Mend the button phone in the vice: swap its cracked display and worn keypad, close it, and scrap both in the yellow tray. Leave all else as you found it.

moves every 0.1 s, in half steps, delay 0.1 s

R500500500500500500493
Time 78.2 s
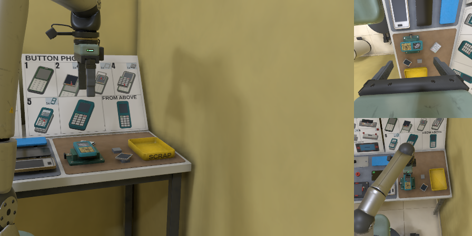C513 R439546505500600500460500591110e426483416

R500508500500492500500
R498522499500478500484
R498532499500462500500
R498538499500448500493
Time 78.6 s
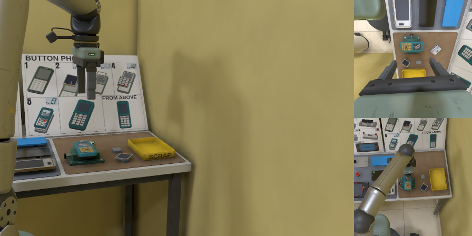C513 R439550505500600500449500586089e426483416

R499540497500440500500
R499536497500436500490
R498532499500436500500
R500534500500438500493
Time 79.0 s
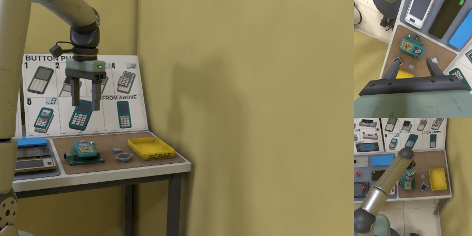C513 R438558505500600500416500554072e427484416

R501534498500438500500
R498532499500438500497
R496534499500436500500
R498536499500436500500
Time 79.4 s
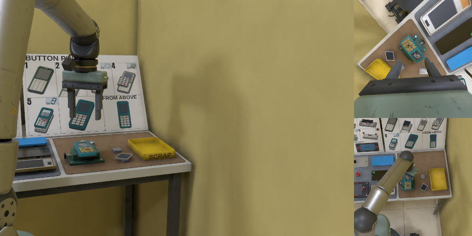C513 R438567504500600500400500502062e428484418

R499538497500442500500
R498538499500448500500
R500532500500462500500
R500524500500478500500
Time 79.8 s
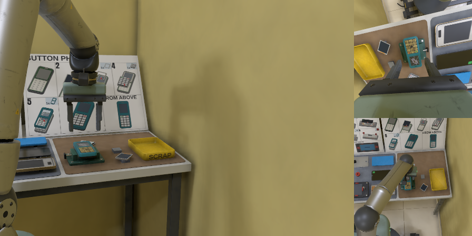C513 R438575504500600500407500464062e430485420

R501516498
R500508500500498500500
hold
hold
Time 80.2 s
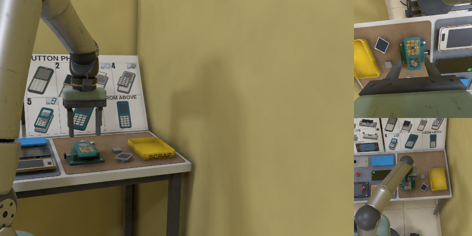C513 R438577504500600500408500460062e430485421

R500500500
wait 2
R499512497500500500495
R499526496
R500536494
R502536494
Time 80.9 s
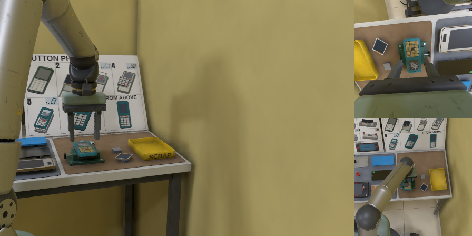C513 R438581504500600500408500460057e430485421

R501526498
R501518498
R500510500
hold
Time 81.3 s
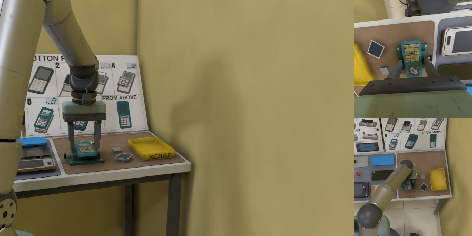C513 R438586503500600500408500460057e431486423

hold
R500500500500500500480
hold
R500500500
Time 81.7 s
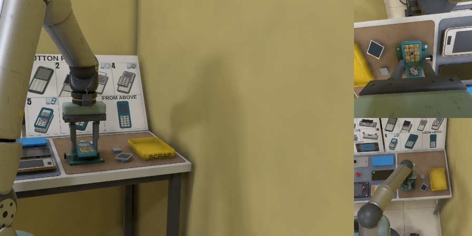C513 R438586503500600500408500460047e431486423

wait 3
R500486500
R501472503
R505464521
R510472544
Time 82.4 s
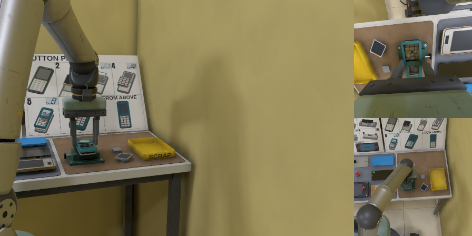C513 R438582504500600500408500460047e431486422

R515488571
R519502590
R521514599
R522520597e512554585
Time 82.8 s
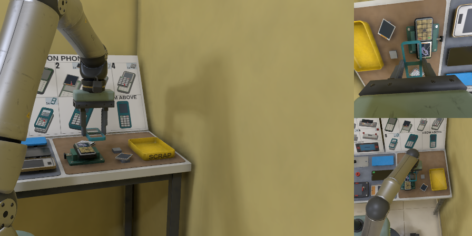C513 R442581523500600499408499460047e435494438

R520526597
R519530594
R519536581
R515540565
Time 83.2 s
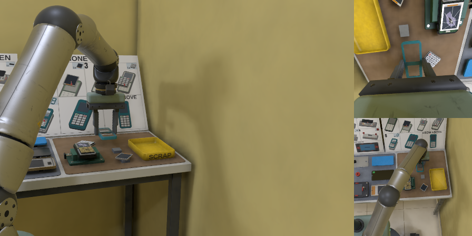C513 R447587543500600499408499460047e438509456

R508534537
R503528516
R501514504
R500506500500500500510
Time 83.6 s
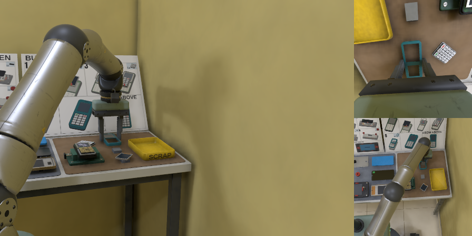C513 R448593548500600499408500460047e439514461

R499500497500500500509
hold
hold
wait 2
R499482497
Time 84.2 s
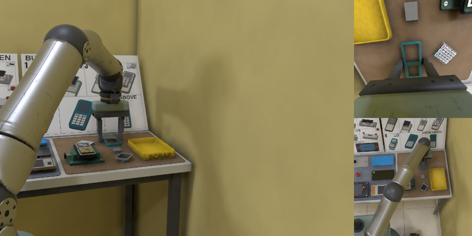C513 R448593548500600499408500460056e439514461

R496466488500500500496
R487458459
R478458430500500500494
R473462411
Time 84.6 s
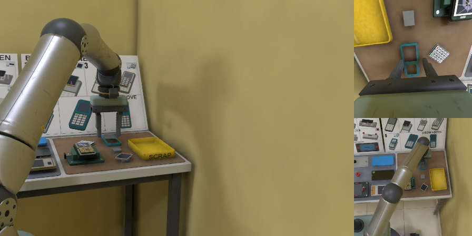C513 R447587544500600499408500460052e438509456

R471474404500500500495
R470484402
R470492402
R473504416
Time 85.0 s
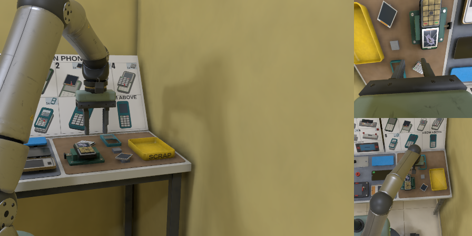C513 R439581521500600500408500460043e432491433

R480514433
R488522462
R497522486
R498516499
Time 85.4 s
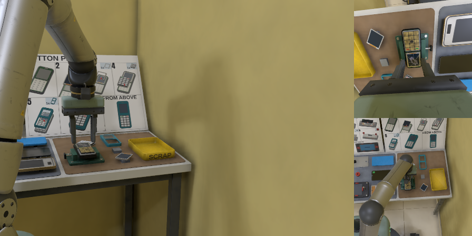C513 R435584509500600500408500460043e431488427

R500506500
hold
R502500501500500500486
hold
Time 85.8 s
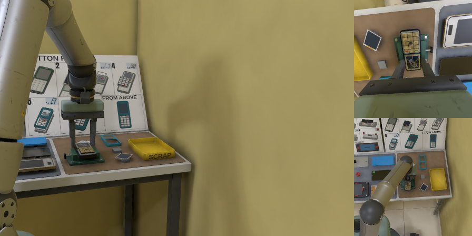C513 R435586509500600500408500460043e431488427

hold
hold
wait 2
R499484504
R494470511
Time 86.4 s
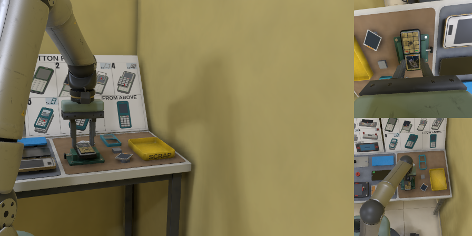C513 R435586509500600500408500460038e431488427

R478472537
R463486567
R452504585
R449514588
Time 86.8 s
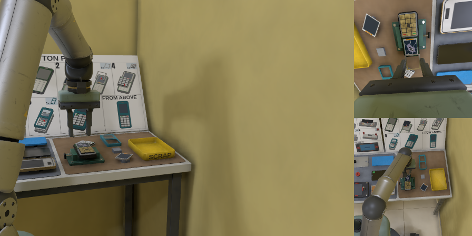C513 R430581519500600500408500460038e430490432

R451522589
R452530585
R458536574
R467540561
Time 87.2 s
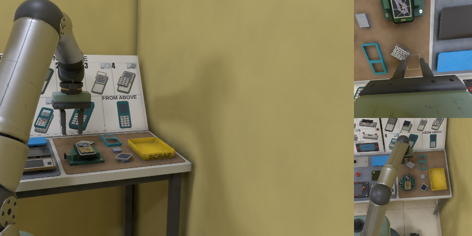C513 R419586538500600499408500460038e428502450

R481536536
R493528512
R499514502
R500506500500500500510
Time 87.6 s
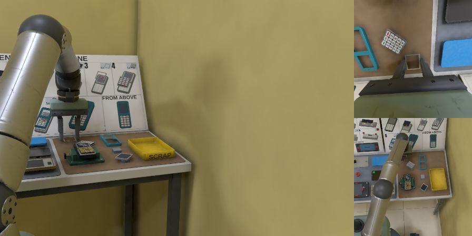C513 R415593545500600500408500460038e426510459

R500500500500500500509
R500500500
hold
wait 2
R503482491
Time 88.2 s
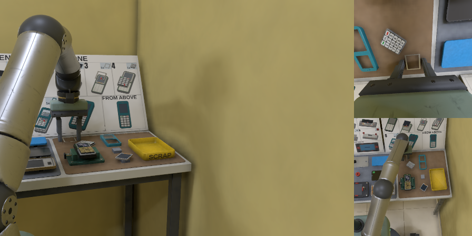C513 R415593545500600500408500460047e426510459

R512464479
R525458454
R539462433500500500495e509444435
R546466419
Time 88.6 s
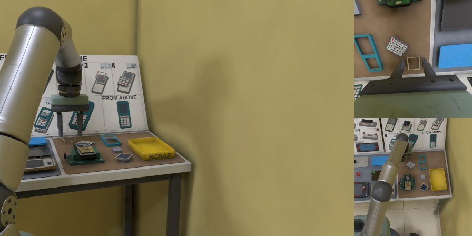C513 R418588540500600500408500460047e428504453

R548474415
R548482413
R545490416
R539504429
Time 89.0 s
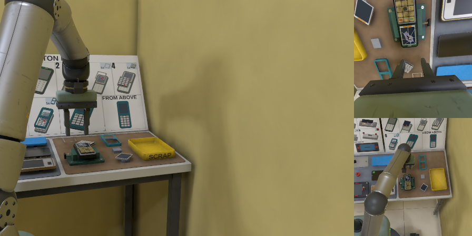C513 R429582521500600501408500460042e430492436

R531516443
R518522468
R506520489
R500514500
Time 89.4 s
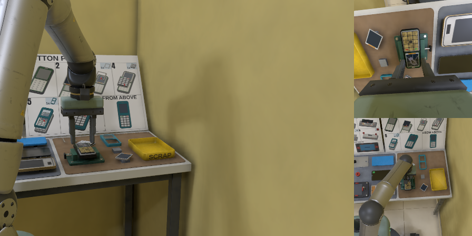C513 R435585509500600500408500460042e431488427

hold
hold
R502500501500500500485
hold
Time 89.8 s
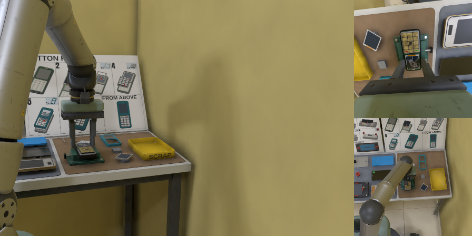C513 R435586509500600500408500460041e431488427

R500500500
hold
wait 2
R502486501500500500490
R507474505
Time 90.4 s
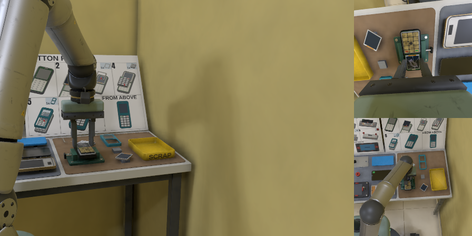C513 R435586509500600500408500460035e431488427

R531478520
R557492536
R571508545
R573520546
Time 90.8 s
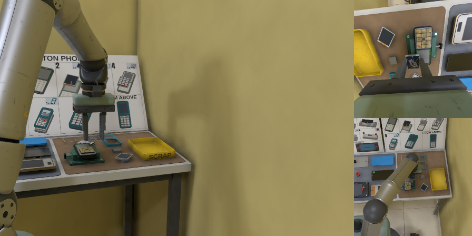C513 R444582514500600500408500460035e433489430

R564532540
R549536530
R528532517
R511522506
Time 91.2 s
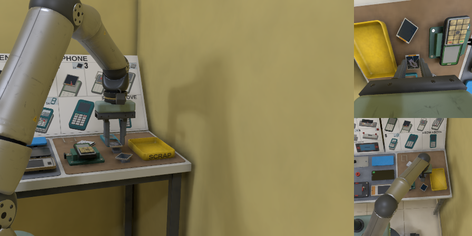C513 R457589522500600500408500460035e440496439

R502512501
R500506500500500500510
R500500500500500500509
hold
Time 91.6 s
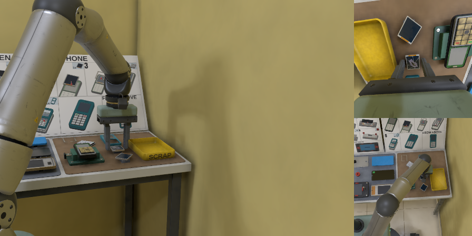C513 R457591522500600500408500460045e441497441

R498500499
hold
hold
hold
R505486493500508500500
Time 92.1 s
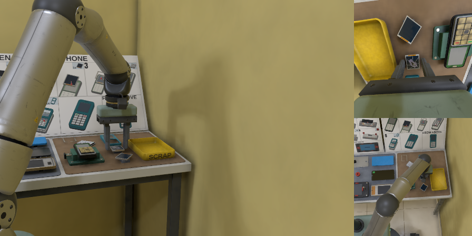C513 R457591522500600500408500460044e441497441

R507472486500518500504
R513468471500532500500
R519474460500546500500
R523480453500554500500
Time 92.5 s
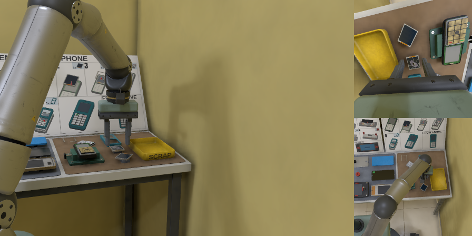C513 R459587519500600500404500473048e440494437

R521486454500554500500
R520494456500548500500
R519500460500540500500
R512508472500524500500
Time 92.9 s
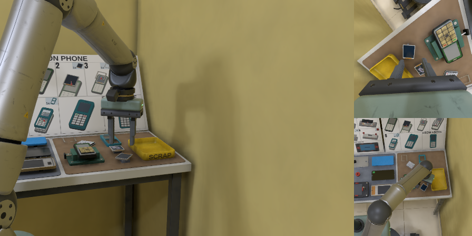C513 R463583509500600500401500513048e437490429

R505512487500510500500
R501510496500504500500
R501506498
hold
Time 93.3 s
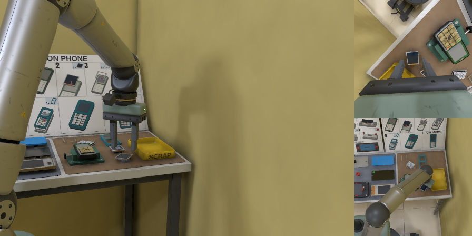C513 R465585505500600501403500525048e437489427

hold
hold
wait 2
R500510500500500500496
R500520500500500500492
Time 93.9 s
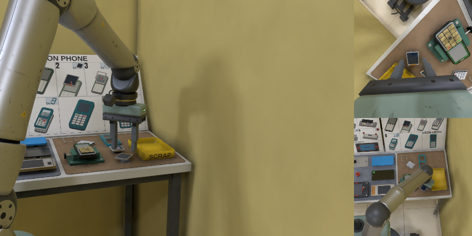C513 R465586505500600501403500525047e437489427

R502522501
R502518501
R500514500
R500510500
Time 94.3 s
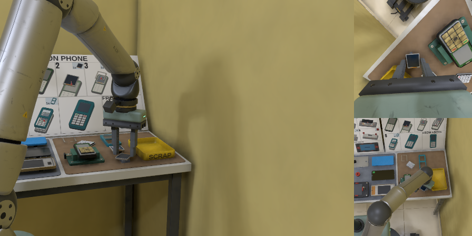C513 R465590505500600501403500525040e438490429

hold
hold
R498500499500500500495
hold
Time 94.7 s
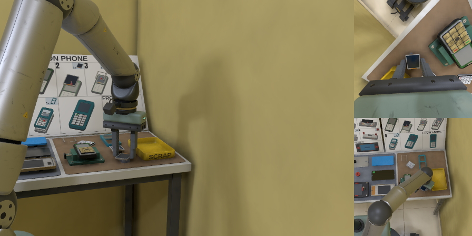C513 R465591505500600501403500525040e438490429

R500500500
hold
R500500500500500500490
R500500500500500500490
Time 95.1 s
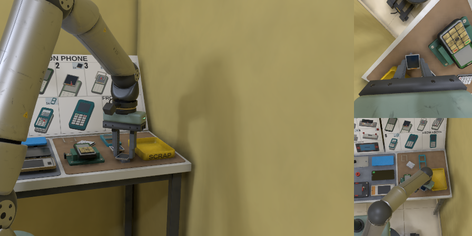C513 R465591505500600501403500525035e438490429

R500500500500500500490
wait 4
R498490499500506500500
R496478501500516500500
R487474502500534500500
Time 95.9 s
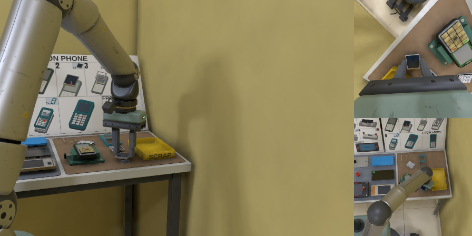C513 R465590505500600501404500528035e438490429

R477476504500550500500
R473480505500558500500
R473484503499562502500
R473488503499564502500
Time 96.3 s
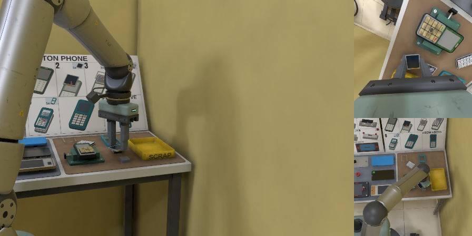C513 R460585506500600501422500562035e434488427

R475490504500564500500
R475490504500562500500
R476492502500562500500e478498501
R476494502500564500500
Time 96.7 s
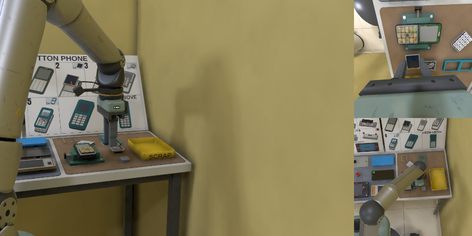C513 R455582506500600500461500592035e431488427

R475494504500564500500
R478494503500562500500
R475494504500562500500
R476496502500564500500
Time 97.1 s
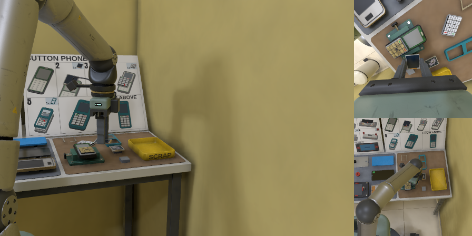C513 R449581507500600500514500599035e426487426

R475498504500564500500
R475498504500564500500
R473498505500562500500
R471498504500562500500
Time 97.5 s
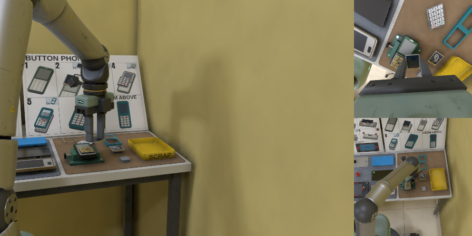C513 R444580508500600500555500584035e424487426

R469502504500562500500
R470508502500558500500
R473512503500550500500
R482514502500534500500
